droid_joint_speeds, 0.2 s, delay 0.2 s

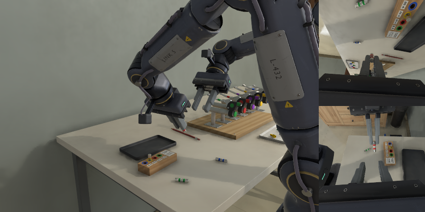R joints -29 43 -2 76 31 66 86, 454 133 180, -24 67 -71, 94 34 0, 32. L joints 13 10 -4 106 23 60 -101, 431 231 149, 20 -59 -78, 94 33 0, 9. Torso joints 420. Camera -138 646 391, 83 -50 -26, -53 -85 -3

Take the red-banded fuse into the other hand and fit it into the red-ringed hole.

[0.00, -0.01, 0.00, 0.01, 0.00, 0.00, 0.00, 0.71, -0.27, 0.36, -0.08, -0.42, -0.70, 0.06, 0.51, 1.00, 0.000]
